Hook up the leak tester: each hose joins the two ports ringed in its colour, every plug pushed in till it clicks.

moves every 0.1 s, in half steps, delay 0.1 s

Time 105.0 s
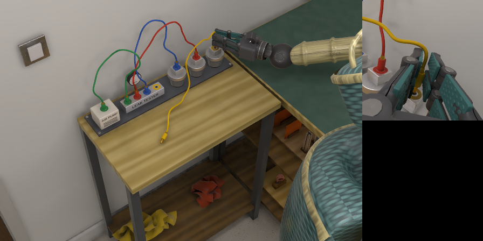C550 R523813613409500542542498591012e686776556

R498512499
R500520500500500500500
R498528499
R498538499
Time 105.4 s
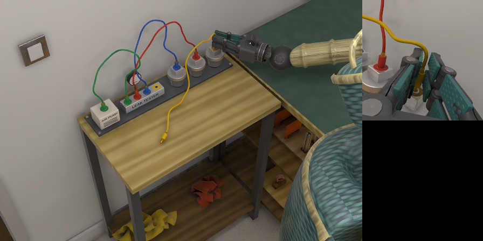C550 R523814613409499542542498591012e685778556

R498542499
R498540499e500524497
R497536500e498514499
R497520500e499492502
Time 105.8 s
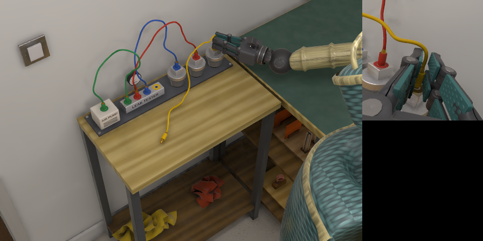C550 R524816612410496542543497590012e685782555

R497506500e500478503
R498502499
R498502499
hold
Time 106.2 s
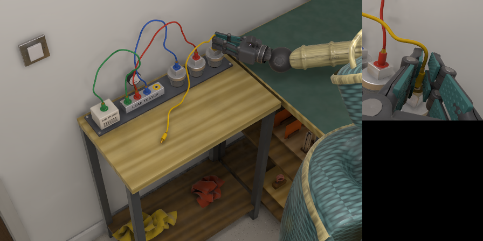C550 R523816613409499542542498591012e685779556

hold
R498508499
R498514499
R498522499
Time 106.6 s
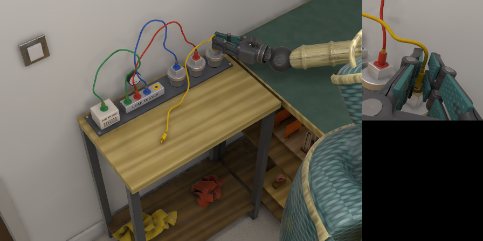C550 R523816613409499542542498591012e685779556

R498532499
R498542499
R498550499
R497550500
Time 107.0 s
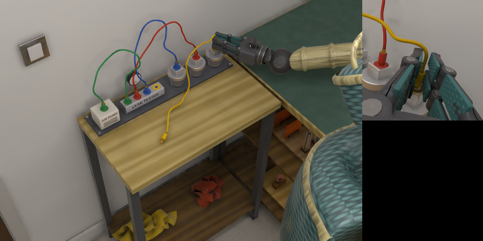C550 R524816613409497542542498591012e685782555

R497540500
R497518500
R497498500
R497494500
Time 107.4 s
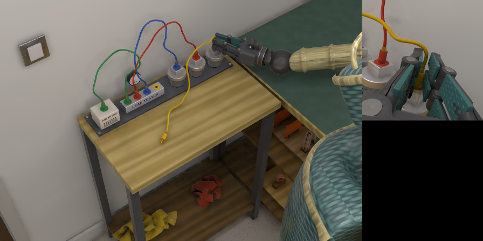C550 R524817613409497542542498591012e685782555

R498494499
hold
hold
R498496499500500500514
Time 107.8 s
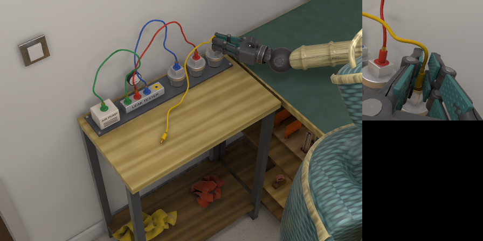C550 R523817613409500542542498591012e685779556

R500498497
R502500497
R505498496
R516496492499500502500
